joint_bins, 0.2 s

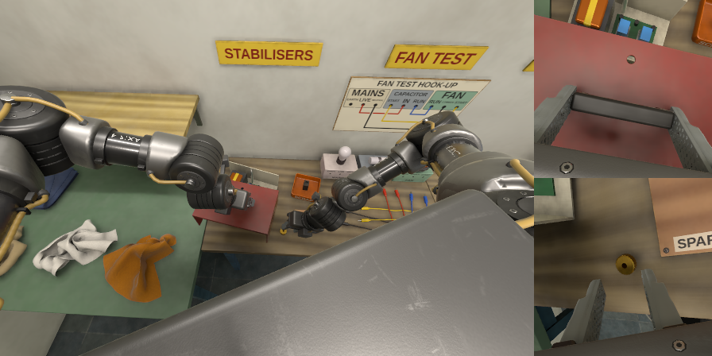R joints 57 48 -121 121 -11 -45 -29, 332 -201 66, 28 32 -91, -37 -83 -41, 37. L joints 89 -3 -111 113 -66 -33 -12, 424 -48 230, 33 -24 -91, -59 -81 0, 90. Torso joints 908. Base. Head -22 57. Camera 115 -26 791, 51 -20 -83, -37 -93 0

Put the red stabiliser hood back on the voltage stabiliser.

127 129 128 128 130 128 126 88 127 128 131 95 144 143 89 185 129 128 128 128 128 128
